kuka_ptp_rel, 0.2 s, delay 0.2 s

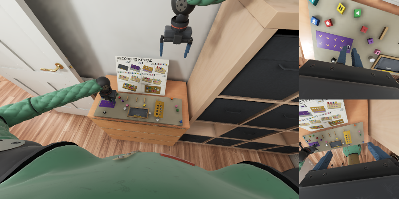R joints 127 30 -125 120 113 -64 74, 637 -60 461, 0 0 -100, 0 -100 0, 110. L joints 27 61 -54 118 55 -82 49, 567 348 64, 0 0 -100, -2 -100 0, 17. Torso joints 838. Camera 133 10 803, 54 5 -84, 10 -100 0

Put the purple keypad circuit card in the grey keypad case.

L: PTP_REL {A1 -0.31, A2 -0.34, A3 -0.22, A4 -0.60, A5 -0.47, A6 0.46, A7 -0.17}
